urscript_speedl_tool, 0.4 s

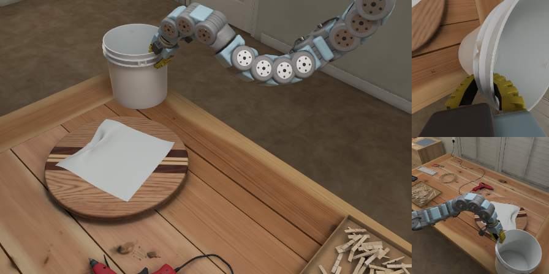R -148 787 1283, -35 87 34, -62 -49 62, 7. Base. Camera 979, 3 66 75, 100 -4 0

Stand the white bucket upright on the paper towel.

speedl(in_tool([-0.001, 0.003, -0.002, 0.00, 0.00, 0.00]), a=5)
rq_move(255)
set_base([0.000, 0.000, 0.000])
